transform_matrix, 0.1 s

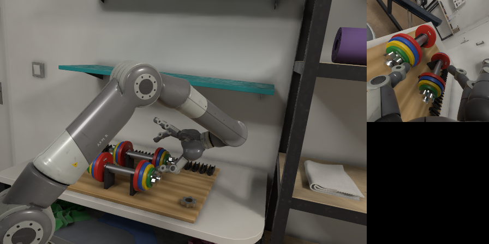R 554 -83 158, -8 89 -44, 56 41 72, 93, tips 0 -57 176, 30 125 157, 0 60 178, -30 124 157. Base. Camera -299 -486 522, 91 34 -24, 37 -92 9
matrix: -0.827 0.557 -0.078 0.554 0.189 0.406 0.894 -0.083 0.530 0.724 -0.441 0.158; gripper: 0.093; thumb: 0.000 -0.057 0.176; index: 0.030 0.125 0.157; middle: 0.000 0.060 0.178; ring: -0.030 0.124 0.157
base: 0.000 0.000 0.000

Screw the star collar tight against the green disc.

matrix: -0.835 0.546 -0.066 0.559 0.190 0.398 0.897 -0.082 0.517 0.737 -0.436 0.138; gripper: 0.096; thumb: 0.000 -0.060 0.176
